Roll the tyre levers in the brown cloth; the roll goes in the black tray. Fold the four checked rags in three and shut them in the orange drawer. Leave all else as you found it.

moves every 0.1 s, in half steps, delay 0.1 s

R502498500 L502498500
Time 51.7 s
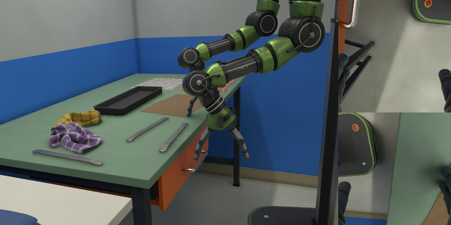C516 R533591574500600500402500518126t500425646i512574647m488574647e594507600 L533598482500600500598500482126t500575645i512426647m488426647e596512499

hold
hold
hold
hold
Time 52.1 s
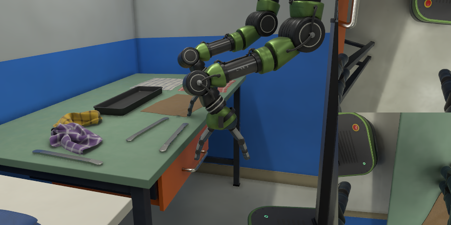C516 R534591574500600500402500518126t500425646i512574647m488574647e594507600 L533598482500600500598500482126t500575645i512426647m488426647e596512499

E499500
E485497
E457491
E422484
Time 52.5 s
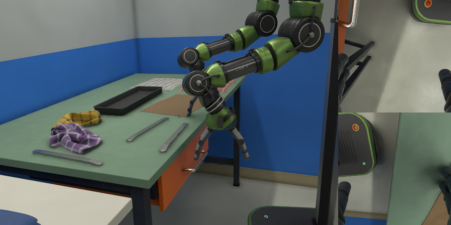C516 R533591574500600500402500518126t500425646i512574647m488574647e594507600 L533598482500600500598500482126t500575645i512426647m488426647e596512499

E391477
E372473
E368472
E380475
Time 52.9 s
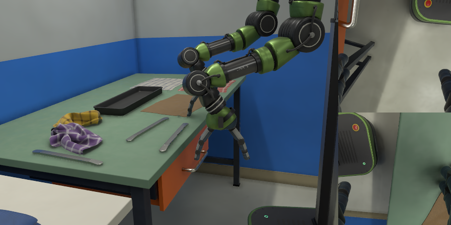C516 R533591574500600500402500518126t500425646i512574647m488574647e594507600 L533598482500600500598500482126t500575645i512426647m488426647e596512499

E408481
L503498501 E445488
hold
hold
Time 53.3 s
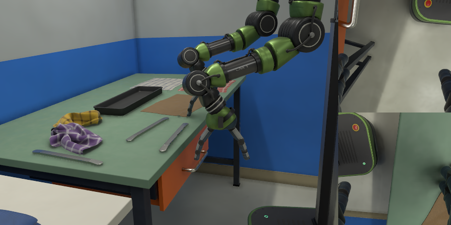C516 R533591574500600500402500518126t500425646i512574647m488574647e594507600 L533598482500600500598500482126t500575645i512426647m488426647e596512499

hold
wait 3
R503496500500498503500 L503496500500502503500
R503494500499496506500 L503492500500504503500
R502488503498494511500 L502484499499508506500
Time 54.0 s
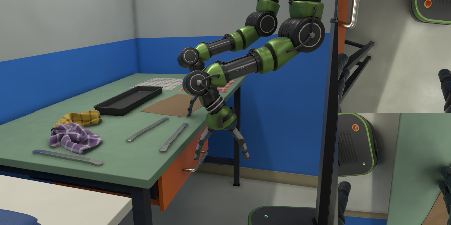C516 R533591574500600500402500518126t500425646i512574647m488574647e594507600 L533598482500600500598500482126t500575645i512426647m488426647e596512499

R502482503499492518500 L502478499499510508500
R501476504499488526500 L502468496498516511500
R501472504498484531500 L502462496496520515500
R501468504499480536500 L502458496496522518500
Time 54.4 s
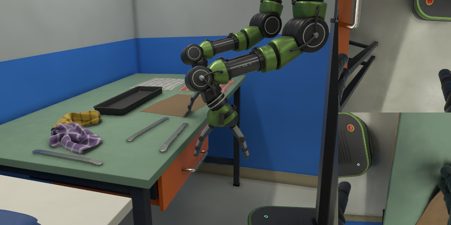C516 R533589574492600499401492514126t500425646i512574647m488574647e600509602 L533595482496600500597504477126t500575645i512426647m488426647e600512500

R501466504499478536500 L502456496496524518500
R501468502502472530500 L502460496496524515500
R500472500506468522500 L501464494495526511500
R500476500509464516500 L499470496495526506500
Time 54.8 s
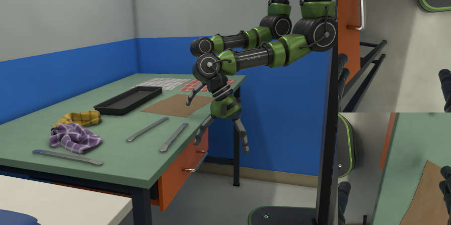C516 R532583574473596496404473502126t500425646i512574647m488574647e611512605 L533588481486599499592512464126t500575645i512426647m488426647e608513501

R499480498513462511500 L496472495495526504500
R500482497513460508500 L496474495495526504500
R500484497515460507500 L498476494495524504500
R503484498515460507500 L499476496495524504500
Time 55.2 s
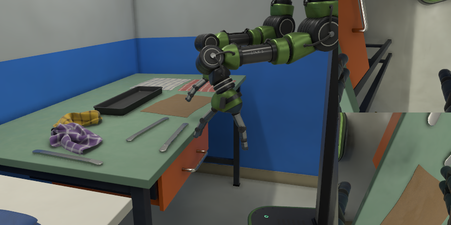C516 R532580574467594496408467480126t500425646i512574647m488574647e614512605 L532584480483599499586514450126t500575645i512426647m488426647e611512502

R503484498515460507500 L499474496495524504500
R502484499515460507500 L499474496495526504500
R500482497515460507500 L499476496495526504500
R500482497515460507500 L499476496494524502500
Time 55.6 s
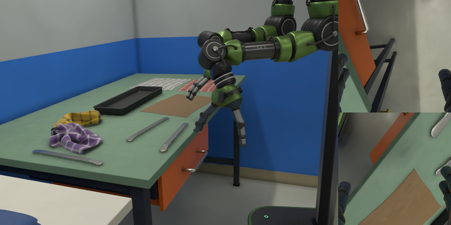C516 R532577574464593495417466457126t500425646i512574647m488574647e615512605 L532580479481598499578514439126t500575645i512426647m488426647e614512502

R500484497515460507500 L496476495494524502500
R500484497515460507500 L498476494494524502500
R502484499516460508500 L499476496495524504500
R502484499516460508500 L499476496495526504500
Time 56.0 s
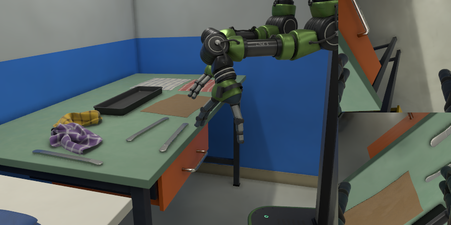C516 R531575573462592494430467436126t500425646i512574647m488574647e617512605 L531576478480598498568513428126t500575645i512426647m488426647e616512502

R502482499516460508500 L499474496494526502500
R500482497518462507500 L498474497494526502500
R502484496518462507500 L496474495494524502500
R502484496518462507500 L496476495494524502500
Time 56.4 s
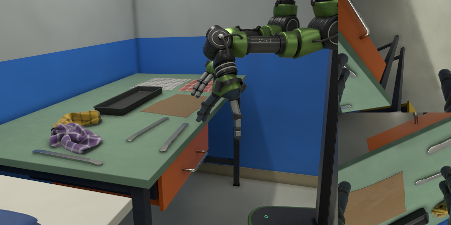C516 R531572573460591494448471420126t500425646i512574647m488574647e619512606 L530572477478598499557511418126t500575645i512426647m488426647e618512502

R504482495516460505500 L492476493494524502500
R504480492517460500500 L487476492494522499500
R505478486518462497500 L480474490496522498500
R504478485518462494500 L475474489495520496500
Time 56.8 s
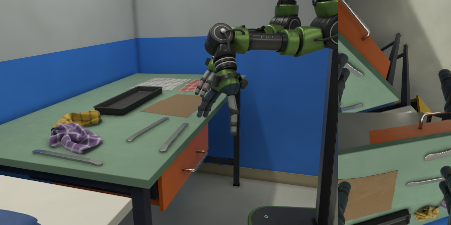C516 R532569571459591493471480407126t500425646i512574647m488574647e621513607 L529568476478597499544509411126t500575645i512426647m488426647e619512502

R504478482517462493500 L471474487495520496500
R506478481517460493500 L469474488495520496500
R506478481517462493500 L469474488496520495500
R507478482514462492500 L471474487496520495500
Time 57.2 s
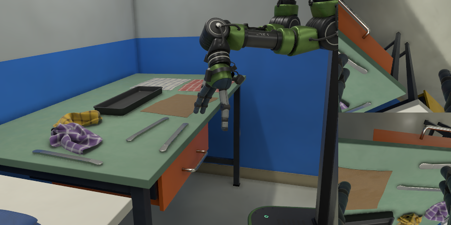C516 R532566569464593494488489401126t500425646i512574647m488574647e620512606 L524564474480598498535506406126t500575645i512426647m488426647e615512502

R507478482514462492500 L471474487496520495500
R507478482514460492500 L471474487496520495500
R506478481514460492500 L469474488496520495500
R506478481513460491500 L469474488495522494500
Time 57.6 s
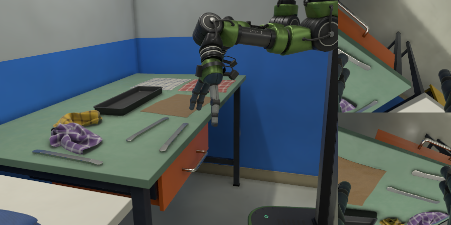C516 R533563566469595495510498401126t500425646i512574647m488574647e619512605 L519560472482598499524503403126t500575645i512426647m488426647e610513501

R506478481511460492500 L469474488496522495500
R506478481511458492500 L469474488496520495500
R507478482510458493500 L469474488496520495500
R507478482509458491500 L469472488496520495500
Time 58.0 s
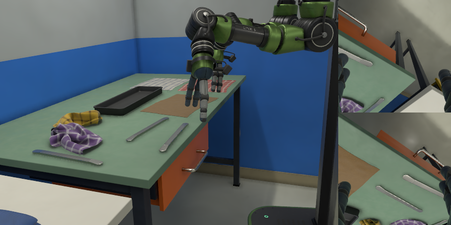C516 R534559563475597495533504406126t500425646i512574647m488574647e619512604 L514556470486599499512501401126t500575645i512426647m488426647e605513501

R507478482509460491500 L471474487498520494500
R506478478509460491500 L469474485498520494500
R507478472510460493500 L467476482498518494500
R507476462510458493500 L465478476499516496500
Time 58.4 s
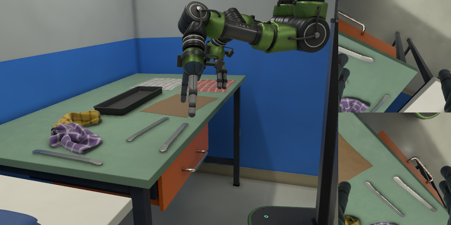C516 R535556559482598495554506416126t500425646i512574647m488574647e619512604 L509552468489599499501499400126t500575645i512426647m488426647e599512500

R509476454509458491500 L463480470499514496500
R510476449509458491500 L461482467499512496500
R510476446507458492500 L460482465499510496500
R509476444507458492500 L460482465501510494500
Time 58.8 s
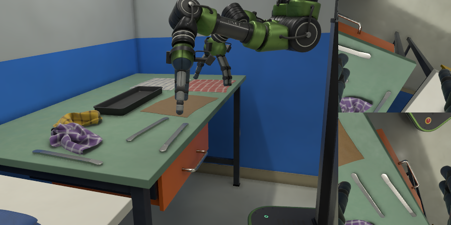C516 R536552552487599497573507432126t500425646i512574647m488574647e617512602 L502549463492600499492499400126t500575645i512426647m488426647e591512498

R510476446506458491500 L460482465501512494500
R510476446506458491500 L460482462499512496500
R508474447504458492500 L461482464499512496500
R510476446503458490500 L462482465499510496500
